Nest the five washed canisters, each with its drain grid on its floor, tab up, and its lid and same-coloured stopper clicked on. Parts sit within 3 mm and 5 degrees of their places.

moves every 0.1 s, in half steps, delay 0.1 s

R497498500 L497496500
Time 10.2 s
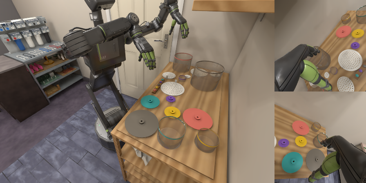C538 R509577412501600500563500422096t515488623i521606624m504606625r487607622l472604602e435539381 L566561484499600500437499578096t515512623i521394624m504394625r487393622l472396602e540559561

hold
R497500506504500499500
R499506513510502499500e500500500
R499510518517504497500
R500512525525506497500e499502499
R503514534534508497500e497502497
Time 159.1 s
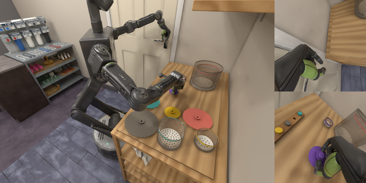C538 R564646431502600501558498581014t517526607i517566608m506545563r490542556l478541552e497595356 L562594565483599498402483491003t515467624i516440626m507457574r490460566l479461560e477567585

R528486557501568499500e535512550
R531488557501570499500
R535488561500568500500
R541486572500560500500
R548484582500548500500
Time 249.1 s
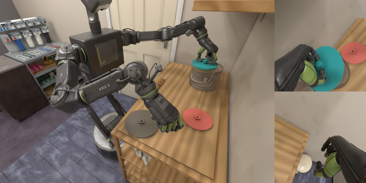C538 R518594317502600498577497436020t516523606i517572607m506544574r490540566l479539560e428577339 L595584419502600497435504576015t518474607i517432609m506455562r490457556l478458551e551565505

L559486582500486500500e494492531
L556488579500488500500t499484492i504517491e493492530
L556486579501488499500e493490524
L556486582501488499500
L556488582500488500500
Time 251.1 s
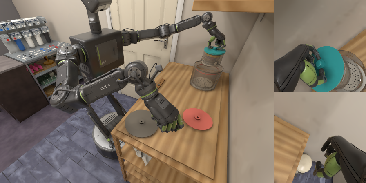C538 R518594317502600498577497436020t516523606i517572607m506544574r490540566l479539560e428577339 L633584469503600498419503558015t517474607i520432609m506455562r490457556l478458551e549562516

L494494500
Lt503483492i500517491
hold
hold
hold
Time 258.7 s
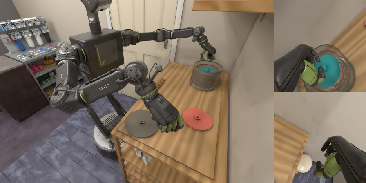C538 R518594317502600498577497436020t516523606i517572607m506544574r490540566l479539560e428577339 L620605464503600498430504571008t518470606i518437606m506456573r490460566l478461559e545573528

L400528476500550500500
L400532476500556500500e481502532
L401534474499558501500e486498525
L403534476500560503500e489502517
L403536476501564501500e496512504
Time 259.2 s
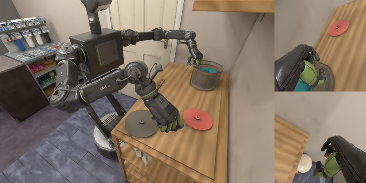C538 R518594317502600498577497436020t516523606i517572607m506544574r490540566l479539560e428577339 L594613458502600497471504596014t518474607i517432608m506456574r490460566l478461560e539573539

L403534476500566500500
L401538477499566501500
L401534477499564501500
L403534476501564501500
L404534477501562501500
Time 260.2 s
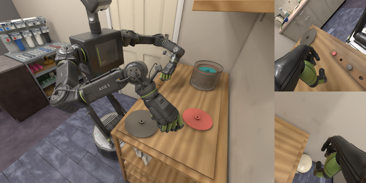C538 R518594317502600498577497436020t516523606i517572607m506544574r490540566l479539560e428577339 L543633447498600497574504567014t518474607i517432608m506456574r490460566l478461560e541583533

L427560483500540500500e509530463
L448562487500530500500e504534465
L470552493500520500500
L486530497499510501500
hold
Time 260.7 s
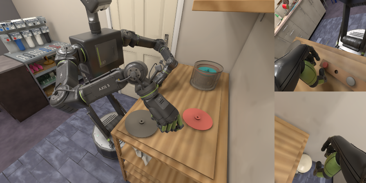C538 R518594317502600498577497436020t516523606i517572607m506544574r490540566l479539560e428577339 L529648443497600498591504542014t518474607i517432608m506456574r490460566l478461560e542591525

L499498501500500500500
hold
hold
L496502501
L494506503
L494510503
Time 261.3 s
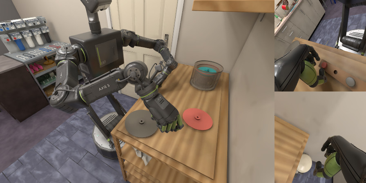C538 R518594317502600498577497436020t516523606i517572607m506544574r490540566l479539560e428577339 L528649443496600498591504542014t518474607i517432608m506456574r490460566l478461560e542592524

L494508503
L494508503501500499500
L497510503
L499510501
L499510501
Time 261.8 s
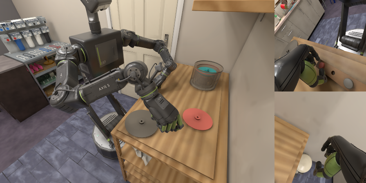C538 R518594317502600498577497436020t516523606i517572607m506544574r490540566l479539560e428577339 L528652444497600499591503542014t518474607i517432608m506456574r490460566l478461560e542593524

L497510500
L499510499
L499508499
L497498500
hold
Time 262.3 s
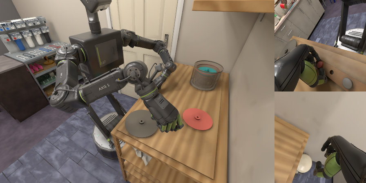C538 R518594317502600498577497436020t516523606i517572607m506544574r490540566l479539560e428577339 L528654444497600499591503542014t518474606i518432607m506456574r490460566l478461560e542594524

Lt499500500
L499498501
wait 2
Lt500495500i500505500
Lt501495500
Li501505500
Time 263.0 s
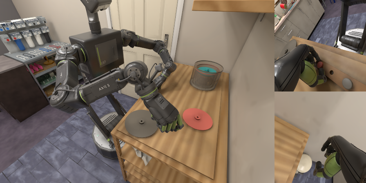C538 R518594317502600498577497436020t516523606i517572607m506544574r490540566l479539560e428577339 L528654444497600499591503542011t517471606i517435608m506456574r490460566l478461560e541594524

Li501505500
Lt500499500i500505500
Lt500502499i500501499
L500498500t500498498i500503497m500500498r500500498l501500498
Lt500494497i501506496m500500497r500500497
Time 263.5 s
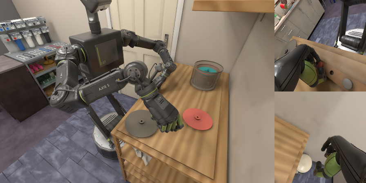C538 R518594317502600498577497436020t516523606i517572607m506544574r490540566l479539560e428577339 L528654444497600499591503542008t517470606i518439608m506456574r490460566l478461560e542594524

Lm500500497r500500497l501500497
Lt500493497i501508497m500500497r500500497
Lt500496498i501506498m500500497r500500497l501500498
Lt501498499i501504499m500500497r500500497l500500498
Lt500498499m500500497r500500497l500500498
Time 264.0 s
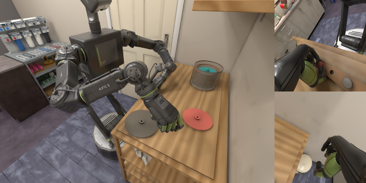C538 R518594317502600498577497436020t516523606i517572607m506544574r490540566l479539560e428577339 L528654444497600499591503542006t518468606i518438608m507456569r490460562l479461556e542594524

Lm500500497l500500498
Lm500500497r500499498l500499498
L499500501
hold
Li500505498m500499500r499499499l500499499
hold
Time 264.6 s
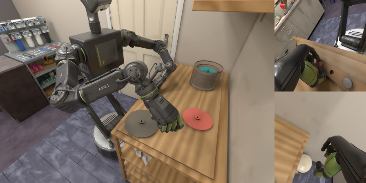C538 R518594317502600498577497436020t516523606i517572607m506544574r490540566l479539560e428577339 L528654444497600498591503542006t518468606i518438608m507456565r490459558l479460553e542594524

Lm500499500r500499499
Lt500496498i501506497m500500499r500499499
L499494501t500495498i501507497
L500484500i502508496m500500498r500499499l500499499
L507468490500494500500t500496498i501507497r500499499
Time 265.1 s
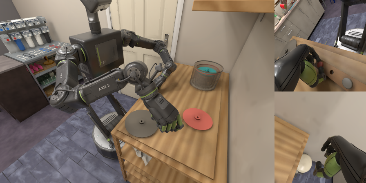C538 R518594317502600498577497436020t516523606i517572607m506544574r490540566l479539560e428577339 L528654444497600499591503542006t518468606i518438608m507455564r490458557l478459552e542593524

L518458476500486500500t500498499i501504498
L537460452500472500500m500500501
L555470431500458500500r500500501l501501501
L565480418500446500500t500498498
L568486415499438501500m500500501
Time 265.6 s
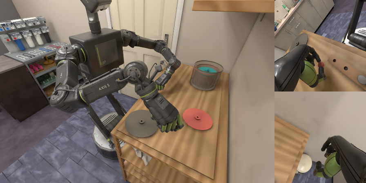C538 R518594317502600498577497436020t516523606i517572607m506544574r490540566l479539560e428577339 L536645434497600498581503559006t518469607i518439608m507455564r490457557l478458551e544592519

L567488417499432499500t500497498i500505498e510498459
L565490418499430499500t500496498i501506497m500500499r500500499l500500499e510494459
L563492421499430499500i501507497
L561494422499430499500t500495497i501508496
L563490421497428497500t501494497i502508496
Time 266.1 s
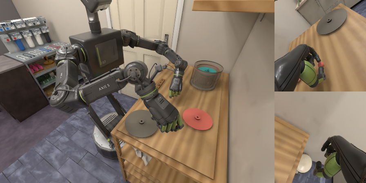C538 R518594317502600498577497436020t516523606i517572607m506544574r490540566l479539560e428577339 L554643412498600498532503595006t518468606i518439608m507455563r490457557l478459551e546592508

L563492421499428499500
L564492420499430499500l500499500
L567494417500432497500
L568498415500438497500
L568502415500442497500e479488383
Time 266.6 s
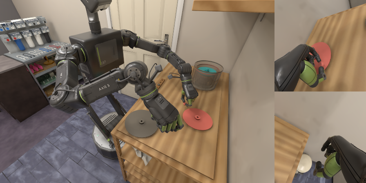C538 R518594317502600498577497436020t516523606i517572607m506544574r490540566l479539560e428577339 L571642390500600497469503595006t518468606i519439608m507455563r490457556l478458551e546592489

L557512430500454497500
L543524446499468496500
L523524472500482497500
hold
L500502503r500500499
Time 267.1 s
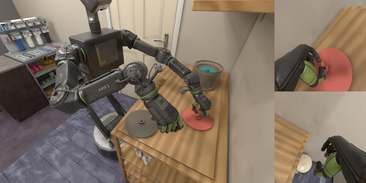C538 R518594317502600498577497436020t516523606i517572607m506544574r490540566l479539560e428577339 L584646373501600498437503578006t518468607i519439608m507455563r490457556l478458551e540590465

L499500504499500499500t500496498i500505497
Lt500498499i500504498
Lt500498498m500500501r500500501l501501501
L497500503
L497504506t500497498i501505498
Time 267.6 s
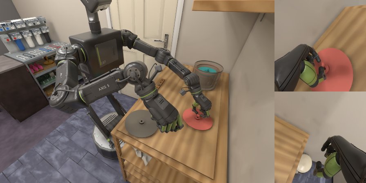C538 R518594317502600498577497436020t516523606i517572607m506544574r490540566l479539560e428577339 L585646373502600497437504577006t518468607i518440608m507455563r490457556l478458551e540591465

L497506508
L497504508
L496504507
L496504507
L499506507
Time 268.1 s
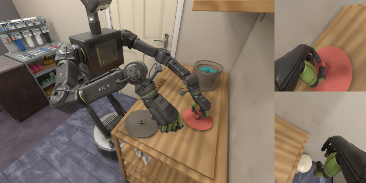C538 R518594317502600498577497436020t516523606i517572607m506544574r490540566l479539560e428577339 L584648374502600497437504578006t518468606i519440608m507455564r490457557l479459552e540592466

L501506504
L503506503
L501506501t500496498
L499498501t500495498i500506497
Lm500500499r499500499l500500499
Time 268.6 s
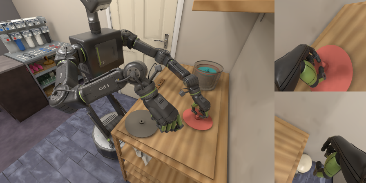C538 R518594317502600498577497436020t516523606i517572607m506544574r490540566l479539560e428577339 L585649375503600497437504578006t518468606i519440608m507455564r490457557l479459552e540592466

Li501507497
hold
hold
hold
L500498503501500499500t500497498i501505498
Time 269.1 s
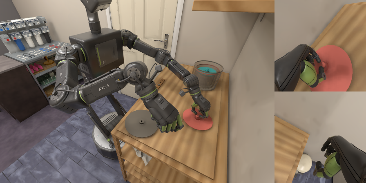C538 R518594317502600498577497436020t516523606i517572607m506544574r490540566l479539560e428577339 L585649375502600497437504578005t518468607i518440608m507455563r489457556l478459551e540592466

L499498501504500496500m500500501l500500501
L497498500507500493500r500500501
L496498499510500490500
L496498499513500487500t500496498i501505497
L494498497514500486500t500495498i501506497r500500499
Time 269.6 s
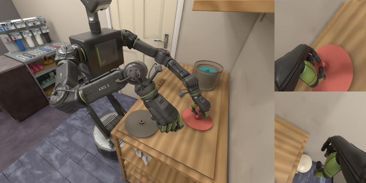C538 R518594317502600498577497436020t516523606i517572607m506544574r490540566l479539560e428577339 L585649374507600502437503578005t518468607i518440608m507455564r490458557l478459552e539591464

L494498497517500483500t500494497i501507496m500500499l501500499
L493498499517500483500t501493497r500499499
L494498500517500483500t501493496i502509496
L496500499516500485500t501492496
L496500499514500486500
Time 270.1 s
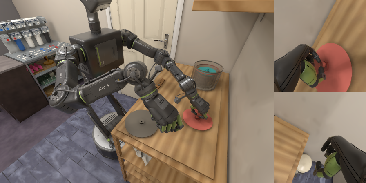C538 R518594317502600498577497436020t516523606i517572607m506544574r490540566l479539560e428577339 L584649374522596516438501578005t518468607i518440608m507455563r490457556l478459551e537590458

L494500500511500489500t501493497i501508496l500499500
L496502501509500492500t501492496i501509495
L497502503506500494500
hold
L500500503
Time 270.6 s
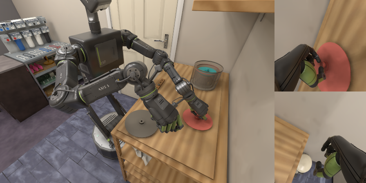C538 R518594317502600498577497436020t516523606i517572607m506544574r490540566l479539560e428577339 L584649374531592525438499578005t517468607i518440608m507455563r490457556l478458551e534589454

hold
hold
Lt501496498i501505498
L499498504t500499500i500501500
Lt500502500i500498500
